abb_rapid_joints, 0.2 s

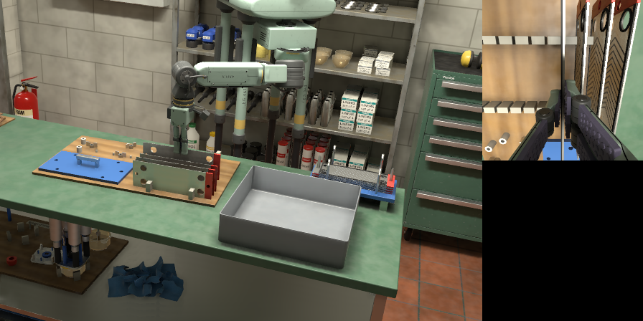R joints 23 106 94 72 73 91 -148, 538 -529 129, 0 0 -100, 81 -59 0, 3. Torso joints 602. Base. Camera 2142 -1042 870, -83 37 -42, 38 92 7
MoveAbsJ [22.7,106.1,94.2,71.9,73.2,90.8,-148.4], vmax, fine, tool0;
g_MoveTo 3.2;
Set_torso [601.8];
Set_base [0.0,0.0,0.0];

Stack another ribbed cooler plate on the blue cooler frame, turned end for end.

MoveAbsJ [22.4,109.8,91.7,70.4,71.0,94.8,-145.0], vmax, fine, tool0;
g_MoveTo 0.0;
